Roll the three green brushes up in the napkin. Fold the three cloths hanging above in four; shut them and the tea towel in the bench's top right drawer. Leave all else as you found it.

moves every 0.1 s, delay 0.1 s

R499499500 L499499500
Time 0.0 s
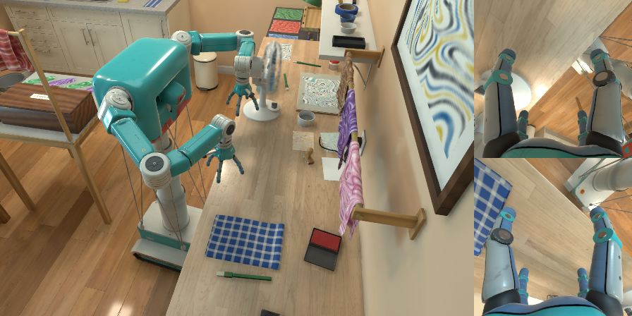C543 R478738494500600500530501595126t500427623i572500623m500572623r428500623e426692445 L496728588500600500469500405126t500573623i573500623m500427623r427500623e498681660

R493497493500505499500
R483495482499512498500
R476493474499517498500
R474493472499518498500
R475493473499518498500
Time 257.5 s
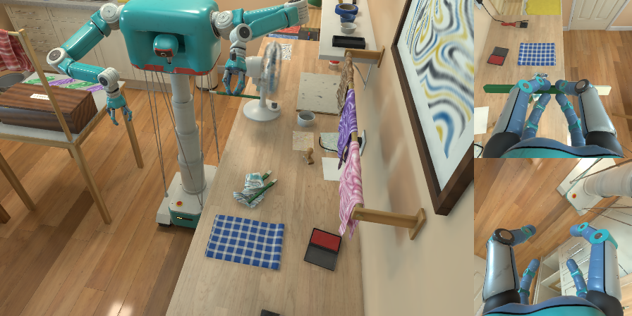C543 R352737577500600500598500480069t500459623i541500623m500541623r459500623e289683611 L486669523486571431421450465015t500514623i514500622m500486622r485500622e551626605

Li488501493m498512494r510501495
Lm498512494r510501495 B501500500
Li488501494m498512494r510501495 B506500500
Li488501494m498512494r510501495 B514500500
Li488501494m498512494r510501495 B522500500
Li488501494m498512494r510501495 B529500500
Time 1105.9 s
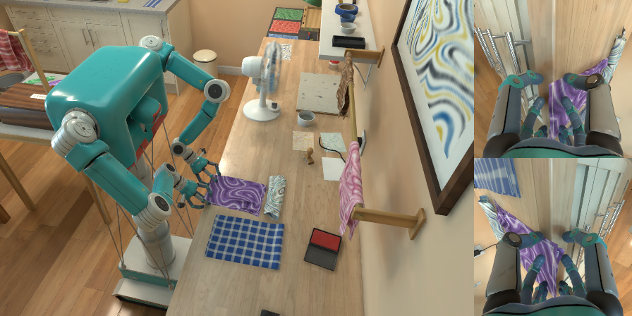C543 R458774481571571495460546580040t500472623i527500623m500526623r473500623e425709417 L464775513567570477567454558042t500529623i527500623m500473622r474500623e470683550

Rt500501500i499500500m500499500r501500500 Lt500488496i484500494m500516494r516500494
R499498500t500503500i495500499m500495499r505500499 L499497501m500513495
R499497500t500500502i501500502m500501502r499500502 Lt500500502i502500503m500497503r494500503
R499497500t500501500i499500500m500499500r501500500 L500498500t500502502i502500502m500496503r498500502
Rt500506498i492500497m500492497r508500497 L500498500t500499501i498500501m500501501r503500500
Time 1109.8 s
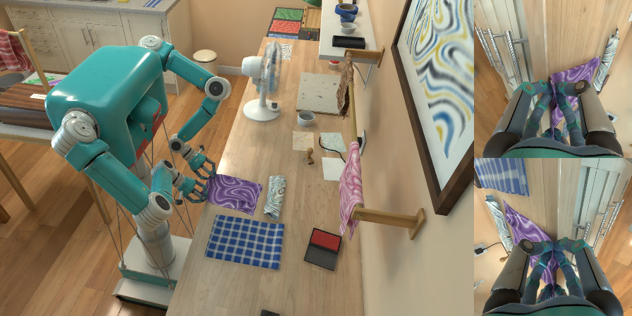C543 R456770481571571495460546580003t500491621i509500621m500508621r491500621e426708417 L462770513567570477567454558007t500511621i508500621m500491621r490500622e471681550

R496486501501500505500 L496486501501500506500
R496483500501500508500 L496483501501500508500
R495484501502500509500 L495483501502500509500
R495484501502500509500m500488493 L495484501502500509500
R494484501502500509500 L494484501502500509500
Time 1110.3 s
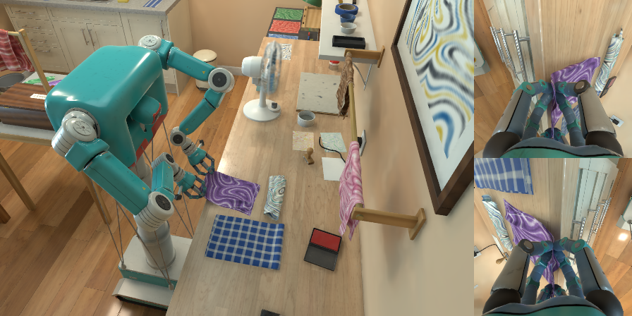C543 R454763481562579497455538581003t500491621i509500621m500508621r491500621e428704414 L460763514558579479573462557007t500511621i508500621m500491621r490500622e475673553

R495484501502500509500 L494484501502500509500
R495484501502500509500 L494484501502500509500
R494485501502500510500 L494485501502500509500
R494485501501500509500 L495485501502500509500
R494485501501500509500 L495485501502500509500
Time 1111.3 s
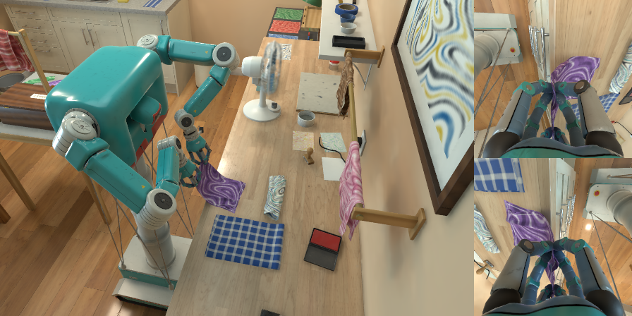C543 R448748483533595503446516583003t500492621i509500621m500508621r491500621e432696410 L454749515529595485582484555007t500511621i508500621m500491621r490500622e480653561

Ri488500494 L499499500
hold
hold
Rt500508496i488500493r513500493
hold
Rm500488493
Rr513500492
Rm500487493
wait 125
R504499498501500504500 L506499499501500504500
R509499496502500507500 L512499496502500507500
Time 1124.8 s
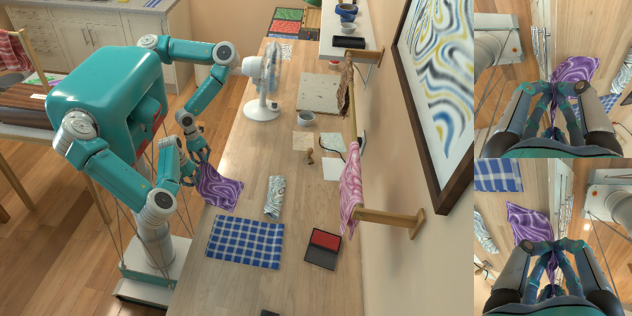C543 R448748483532595502446516583003t500492621i509500621m500508621r491500622e432695410 L454749515528595485582484555007t500511621i508500621m500491621r490500622e480652561

R512499495502500509500 L515498495502500509500
R512499495502500509500 L515498495502500509500
R511498495501500509500 L515498495501500509500
R511498496502500509500 L514498495501500509500
R511498496502500509500 L514498495502500509500
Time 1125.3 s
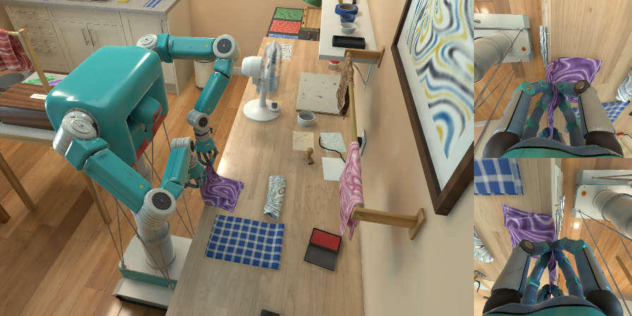C543 R454749480517598505444505583003t500492621i509500621m500508621r491500622e433692407 L461749512513598489583495555007t500511621i508500621m500491621r490500622e480646565

R511499496502500509500 L515498495502500509500
R511499495502500509500 L515498495502500509500
R510498496502500508500 L513499495502500509500
R506498498501500505500 L508499497501500506500
hold
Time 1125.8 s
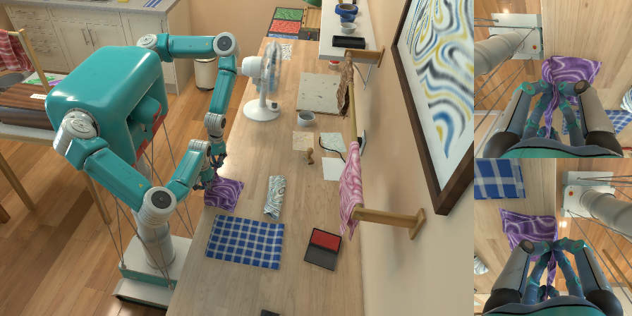C543 R459748478500600509445493583003t500492621i509500621m500508621r491500622e434689406 L469749510497600492583507555007t500511621i508500621m500491621r490500622e481646566

hold
hold
hold
hold
R505499498500500503500 L505499498501500502500e500501499
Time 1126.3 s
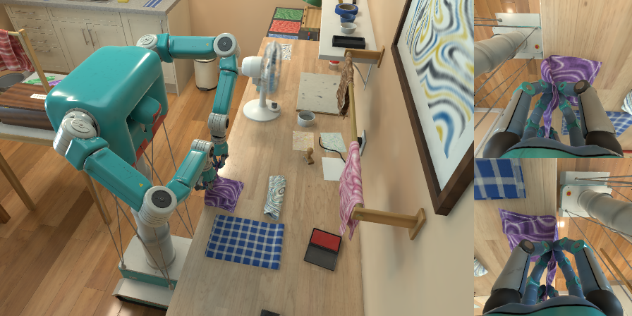C543 R460748478499600509445492583003t500492621i509500621m500508621r491500622e434689407 L470749509495600492583509555007t500511621i508500621m500491621r490500622e481646567

R511500496501500506500 L510499496501500505500e501507501
R513500495502500507500 L512500495501500507500e501511502
R513501496502500507500i487500493 L512501496501500507500e501513502
R512503496501500506500 L511503496501500507500e501516501
R511504496501500505500 L511503496501500506500
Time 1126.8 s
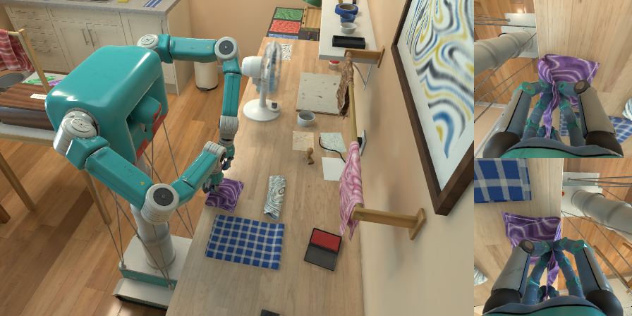C543 R466749476488599512446484583002t500492621i509500621m500508621r491500622e436688408 L475750507485599494582516555007t500511621i508500621m500491621r490500621e481650567

R510506497501500505500 L510506497501500505500
R511506497501500505500 L510507496501500505500
R511507496501500505500 L511508496501500505500
R511508496501500505500 L510508496501500505500
R510508497501500504500 L509508497501500504500
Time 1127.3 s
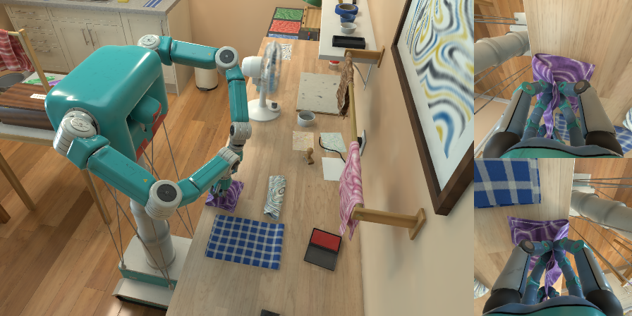C543 R472753474478597513448477582003t500492621i509500621m500508621r491500622e437689413 L481754505474597496580523556007t500511621i508500621m500491621r490500621e481660566

R508508497501500504500 L508508497501500504500
R508509497500500504500 L509509497501500503500
R508510497500500503500 L508509497500500503500
R508510497500500503500 L508509497500500503500
R507509498501500503500 L507509498501500504500
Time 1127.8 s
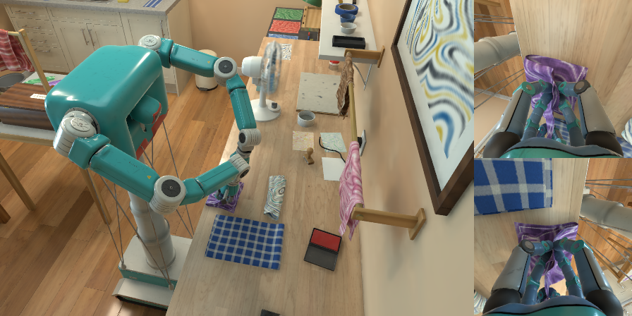C543 R477759473471595515450472582002t500492621i509500621m500508621r491500622e439691419 L486759504467594498578528556007t500511621i508500621m500491621r490500621e479669562

R504505499 L504505499
hold
R499498500500500500500
R499498500
hold
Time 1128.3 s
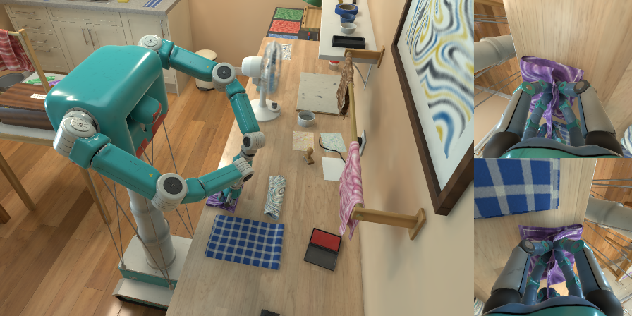C543 R479761472469594515451470582002t500492621i509500621m500508621r491500622e440692422 L487761503465594498577530556007t500511621i508500621m500491621r490500621e477673559

hold
R500502500500500501500 L501502499500500501500
R502505499500500503500 L502505499500500502500
R503507499500500503500 L502507499501500503500
R504506499501500503500 L502507500501500503500
R503506499501500503500 L502507499501500503500
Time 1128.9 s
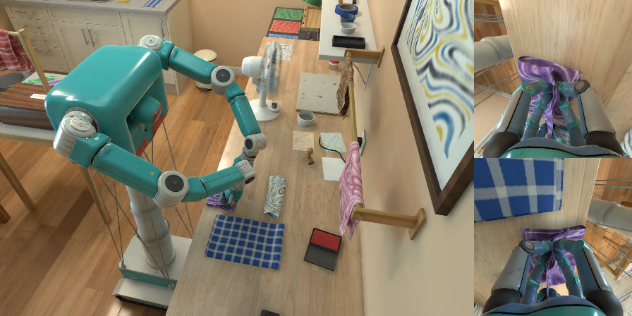C543 R480763472466593516452468582002t500492621i509500621m500508621r491500622e440692426 L489763503462593499576532556007t500511621i508500621m500491621r490500621e475677556

R502506499500500503500 L502506499500500503500
L501503499
R500500500
hold
hold
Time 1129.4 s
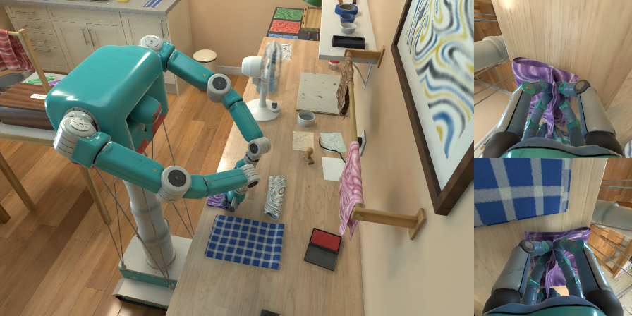C543 R481766471462591516453466581002t500492621i509500621m500508621r491500622e441693431 L490766502458591499575535556007t500511621i508500621m500491621r490500621e472682551

R499499500
hold
Rt500505497i491500495m500491495r510500495
Rt500498500i500500499m500501499r500500499
Rt500492501i507500501m500508501r493500501 Lt500500501i501500500m500501500r502500499
R500499500t500491502i508500502m500509502r492500501 Lt500503501i505500501m500496501r497500500
Rm500508502r493500502 Lt500505502i508500502m500493502r494500502
Rt500498501m500504501r497500501 L500499501t500505501i507500502m500493502r493500502
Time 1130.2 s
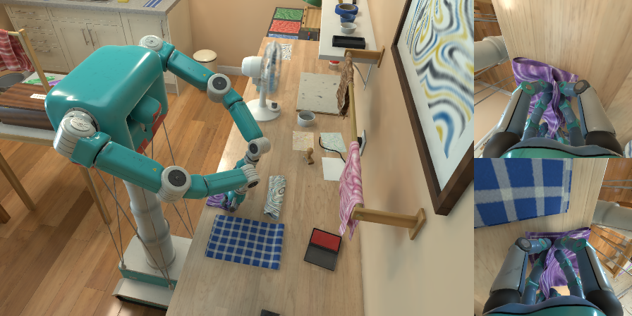C543 R481766471462591516453466581014t500485622i514500622m500513622r486500622e441693431 L490766502458591499575535556008t500512622i510500621m500490621r490500621e472681552

R499498500i501500500 Lt500503501r495500501
Rt500498500i503500500m500502500r498500500 Lt500504501i504500501m500496501r495500501
R500498500m500502500 L500498499t500503500m500497500r497500500
R501498500t500496500i504500500m500503500r496500500 Lt500504500i504500500m500496500r496500500
R501498500i503500500m500504500r496500500 L501498500t500503500i504500500m500496500r497500500
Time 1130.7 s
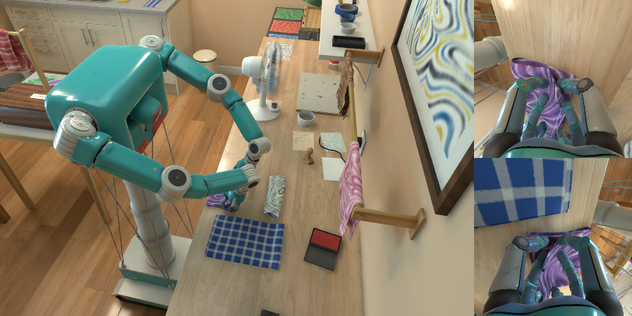C543 R482766471462591516453466581023t500482623i518500623m500518623r482500623e441693432 L490766502458591499575535556023t500518623i518500623m500482623r482500623e471682551

R502498500t500497500i503500500 L502498500t500503500r497500500
R504497499500500499500 L504497499500500499500
R506497498 L506497499
R508497498500500498500 L508497498500500498500
R508497499i501500500m500501500r499500500 L508498498t500501500i501500500m500499500r499500500
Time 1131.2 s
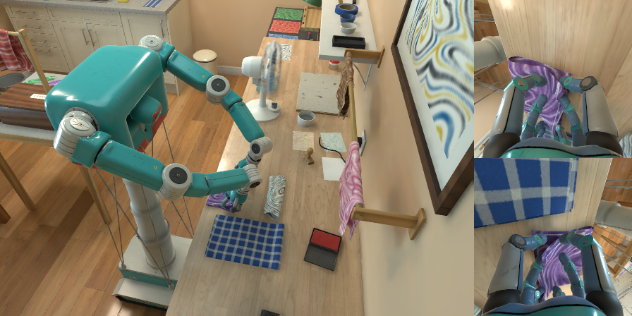C543 R484765471463591516453466581030t500478623i522500623m500522623r478500623e442692433 L492766502459591499575534557030t500522623i521500623m500478623r478500623e470682549

R508498498500500498500 L508498498500500498500
R507497498499500498500t500498500i502500500m500502500r498500500 L507496498499500498500t500502500i502500500m500498500r498500500
R507491498499500496500i501500500 L508490500499500496500t500501500
R507484498498500493500t500498500i502500500m500502500r498500500 L508484501499500493500t500502500i502500500m500498500r498500500
R507481497498500492500 L508482502499500492500t500501500e521471525
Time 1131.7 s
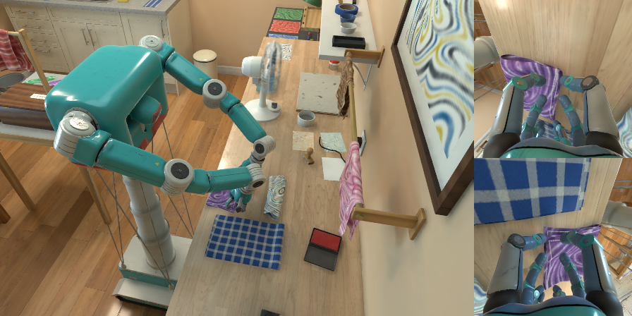C543 R489764470467593516451469582034t500476623i523500623m500523623r477500623e443690435 L497764501463593498577531556033t500524623i523500623m500477623r477500623e469682546

R506482497499500492500e501490479 L506482502498500492500e518473520
R503488498500500495500 L503488501
hold
hold
hold
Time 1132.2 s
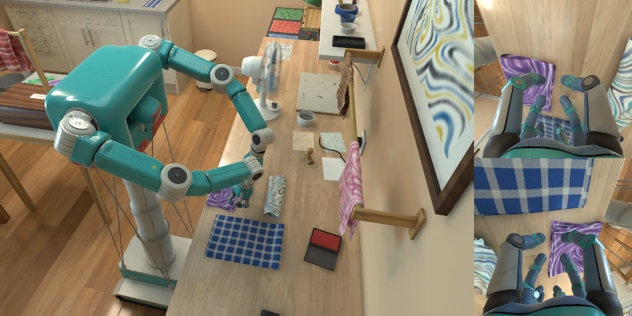C543 R492758468477596514448476582036t500475623i525500623m500525623r476500623e444686427 L500758501473596497579525556036t500525623i524500623m500476623r476500623e475672554

hold
Le499506505
Le499513508
L499499502e498516509
Le497516507
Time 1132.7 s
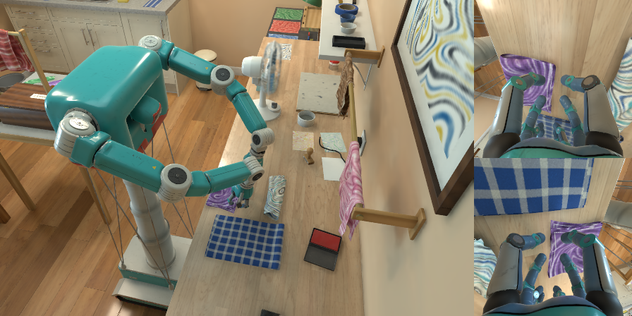C543 R491758468476596514448475582036t500475623i525500623m500525623r476500623e444687427 L500758501472596497579525556036t500525623i524500623m500476623r475500623e475675555

Le496516505
Le494518505
Le493519503
Le492518502
Le492518500
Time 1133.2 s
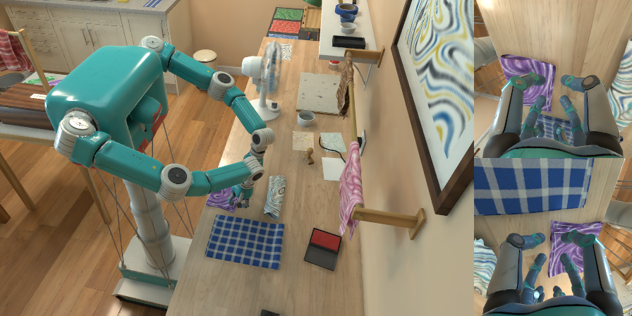C543 R492758468476596514448475582036t500475623i525500623m500525623r476500623e444687427 L500758501472596496579525556036t500525623i524500623m500476623r475500623e473684558

Le491517499
Le490516497
Le489515496
Le490513495
Le489513494
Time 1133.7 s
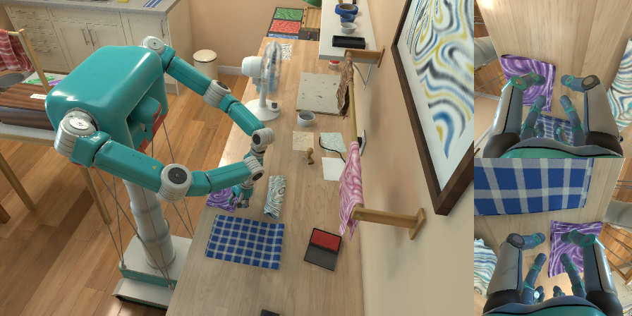C543 R492758468476596514448475582036t500475623i525500623m500525623r476500623e444687427 L500758501472596496579525556036t500525623i524500623m500476623r475500623e468693557

Le489512491
Le488511491
L499499501e489510491
Le488509490
L499499500e488508488
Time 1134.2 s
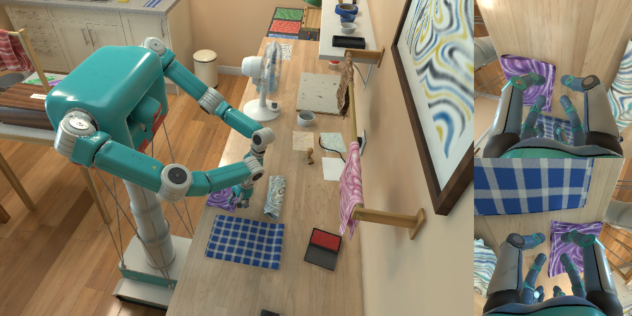C543 R492758468476596514448475582036t500475623i525500623m500525623r476500623e444687427 L500758501472596496579525556036t500525623i524500623m500476623r475500623e463699553

Le489506488
hold
Le496501495
hold
hold
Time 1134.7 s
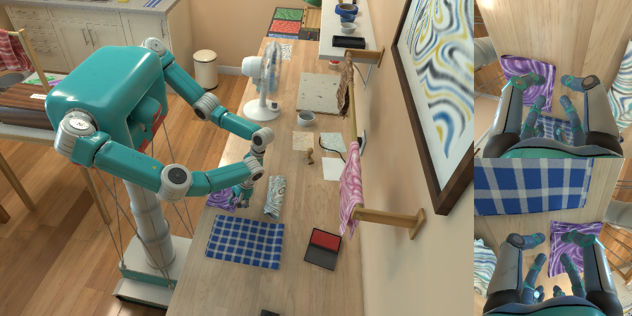C543 R492758468476596514448475582036t500475623i525500623m500525623r476500623e444687427 L501758502473596496579525556036t500525623i524500623m500476623r475500623e458702548

hold
R501490500498504494500t500495500i504500500m500505500r495500500 L501490502500500493500t500505500i505500500m500495500r495500500
R504481499496508489500 L503481504499500487500
R503477498496510487500i504500500 L503477505499500486500
R503477498496510487500 L504477505499500486500t500501500
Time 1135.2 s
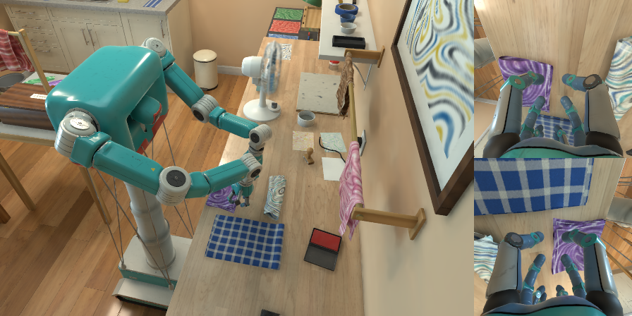C543 R493754468485598512451482586042t500472623i527500623m500528623r472500623e443685422 L502755502482598496581517556042t500528623i527500623m500472623r472500623e456706551

R504478498496510487500 L505478505500500486500
R504478499496510486500 L505478505500500485500
R503478499497510486500 L504478505499500485500
R503478499497510487500 L503478505499500486500
R504478499496510487500 L504478504499500486500
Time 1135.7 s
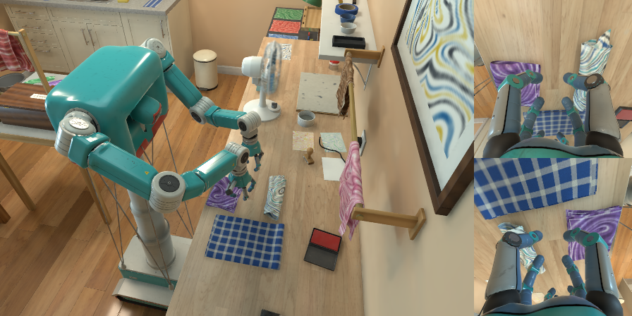C543 R496743467512599505466499594046t500470623i529500623m500530623r471500623e441680412 L505743505509599494583496556045t500529623i529500623m500471624r471500623e453712557

R504479499496510487500 L505478504499500486500
R505479499496511487500 L505478505499500485500
R505478500497510487500t500496500i504500500m500504500r496500500e503489499 L505478505499500485500t500504500i504500500m500496500r496500500
R505478502499509487500 L506479505498500486500
R506479503503508486500 L507479504498500487500i504500500
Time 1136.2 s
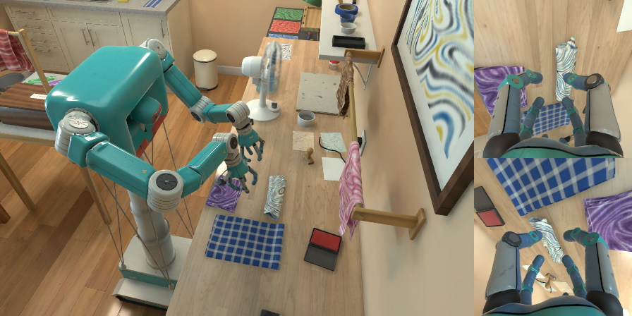C543 R499732466535593494486511598047t500470623i530500623m500530623r470500623e442674409 L509732507535593493579475556047t500530623i530500623m500470624r470500623e452715563

R508479503504507485500i502500500 L508479504498500486500
R509479504505507485500 L508479503497500486500t500501500e498503508
R509479505505507485500 L508479504497500486500
R508479505505507485500 L509479505497500486500
R508479505505508485500 L509479504497500486500
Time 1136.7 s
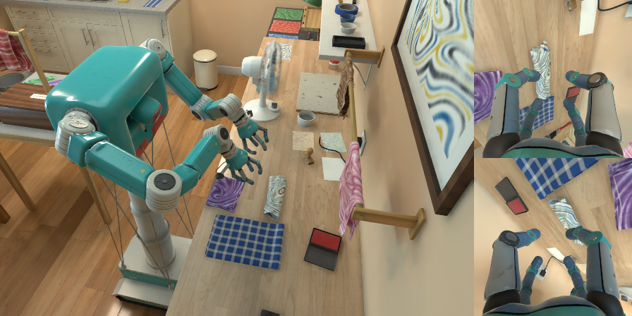C543 R504721468558581494502506600053t500467623i534500623m500533623r467500623e441673407 L514721509557581489570458558053t500534623i534500623m500467624r467500623e452716568

R509479505505508485500 L509479504497500486500
R509480505504507486500 L509479504497500487500
R508480505504507486500 L508480504497500487500
R508479505504507485500 L508479504497500486500
R509479505505507484500 L509479504497500486500
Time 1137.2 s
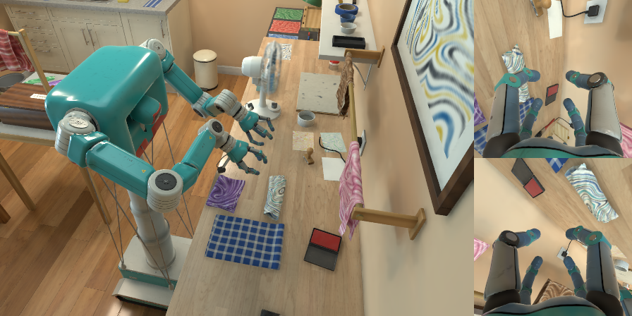C543 R510710471577563491516495599053t500467623i534500623m500533623r467500623e442675409 L520710511576564485558446560054t500534623i534500623m500467624r467500623e453716573

R509479505505507485500 L509479504497500486500
R509479505505508485500 L509480504498500486500
R509479505504508485500 L509480505498500486500
R509479505504507485500 L509479505497500486500
R510478506506504484500 L510478505497500485500e498502508
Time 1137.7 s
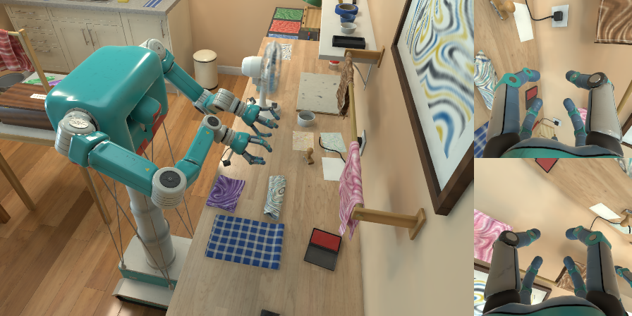C543 R516699473590541484526480594053t500467623i534500623m500533623r467500623e443677414 L525699513589541482543435563054t500534623i534500623m500467624r467500623e454716578

R511477506507501483500 L510478505497500484500
R511477505506499483500e501499502 L510478506496500484500
R511476505506499483500 L511477506496500484500
R511475506507499482500 L512476507497500484500
R511477506507499482500 L511476506497500484500
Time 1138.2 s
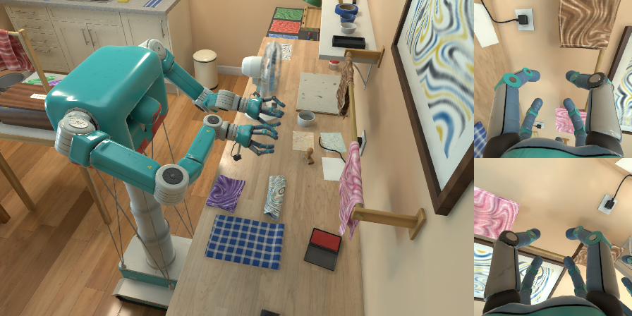C543 R522686476598514484520462590053t500467623i534500623m500533623r467500623e444678417 L532687516597513480523430568054t500534623i534500623m500467624r467500623e453716583

R512477506507499482500 L511476506497500484500
R512476506507499483500 L511477506496500484500
R512476506507499483500 L511477506496500484500
R512476507507499482500e505499515 L511477506497500484500
R512476506507500482500 L511476506497500484500
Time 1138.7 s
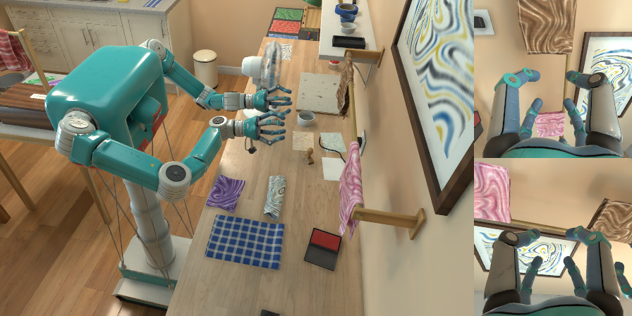C543 R529674479598484486504446584053t500467623i534500623m500534623r467500623e445680422 L538674519597484481503430572054t500534623i534500623m500467624r467500623e454715586

R512476506507500483500 L512476507497500484500
R512476506507499483500 L511476506496500484500
R511477506506499483500 L510478505497500485500
R506486504503499490500 L505487503498500491500
R501494502 L501494502
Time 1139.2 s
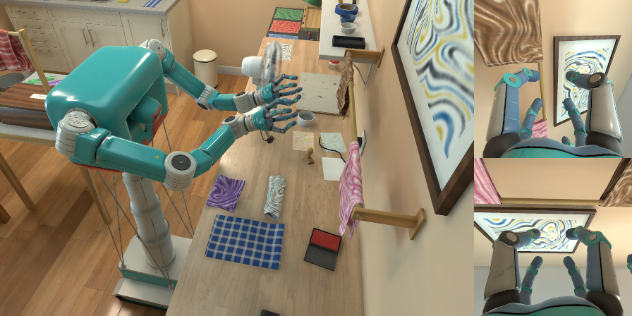C543 R536661482588456483484438577053t500467623i534500623m500534623r467500623e448678433 L545662522588456482483437575054t500534623i534500623m500467624r467500623e456714583

hold
R498498500
hold
hold
B500500498
B500500493
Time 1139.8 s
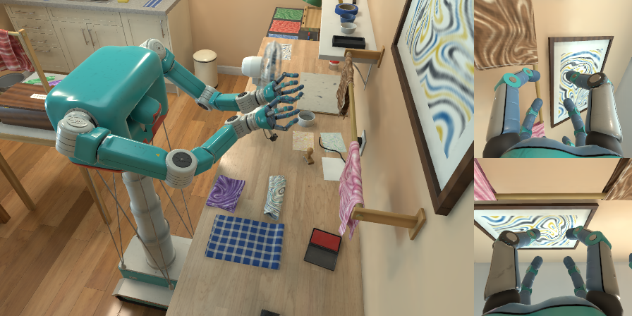C543 R537660483587453483482438576053t500467623i534500623m500534623r467500623e448678434 L545661523587453483481438576054t500534623i534500623m500467624r467500623e456714583

B500500484
B499500474
R498498499 L498498499 B499499465
B499498458
R499499499 B498496453
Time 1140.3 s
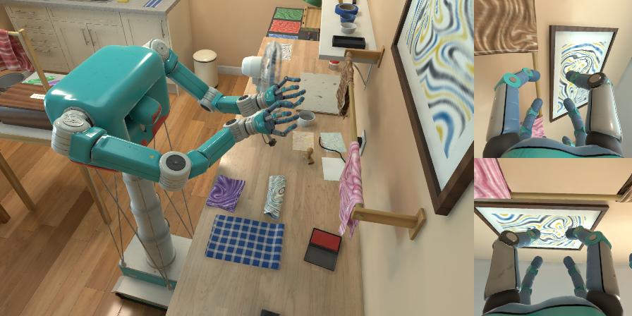C543 R534660473585453477487438577053t500467623i534500623m500534623r467500623e443678430 L545661512585453477486438577054t500534623i534500623m500467624r467500623e461714579

R500500499500501500500 L501500499 B498495445
B499493438
L499498499 B498491433
R500499499 L499498499 B498489429
L499498500500501500500 B498486422
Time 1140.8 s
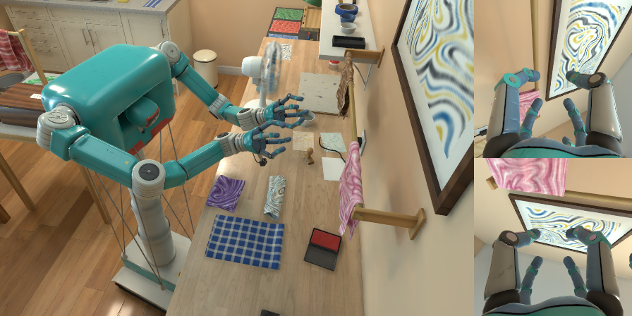C543 R523660445579453460503438578053t500467623i534500623m500534623r467500623e425678422 L542661481579453460502438578054t500534623i534500623m500467624r467500623e473714563

R499498499 L499499499 B499484420
B500482416
B501479414
B501476417
L500499499 B501473420
